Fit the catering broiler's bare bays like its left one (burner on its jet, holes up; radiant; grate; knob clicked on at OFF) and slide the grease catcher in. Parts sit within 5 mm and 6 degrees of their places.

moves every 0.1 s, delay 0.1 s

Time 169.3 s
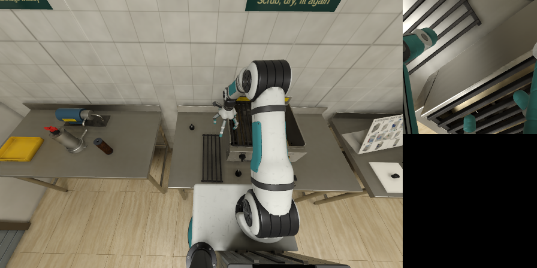C557 R534702403502600500600498499122t500431647i610464631m540556647r460555646l387463629e541564334

R451526491500500503500
R468542494
R485554496
R496558498
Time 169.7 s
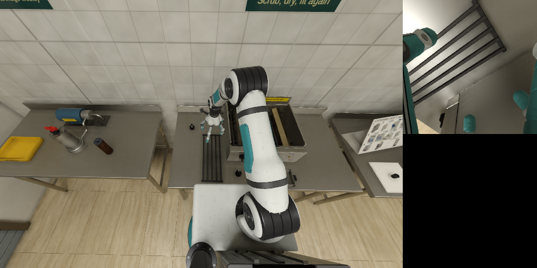C557 R519719400500600500600500499122t500431647i610464631m540556647r460555646l387463629e533575340

R500555499
R501544499
R501529499
R501513499
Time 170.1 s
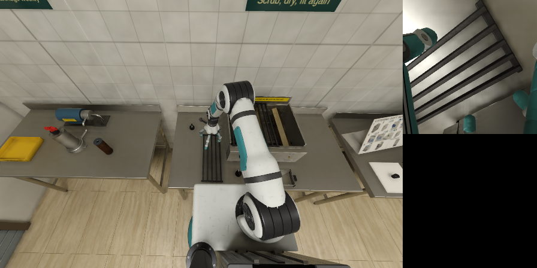C557 R518739400499600500600501499122t500431647i610464631m540556647r460555646l387463629e531591345

R502503499
hold
R501499499
R501500499
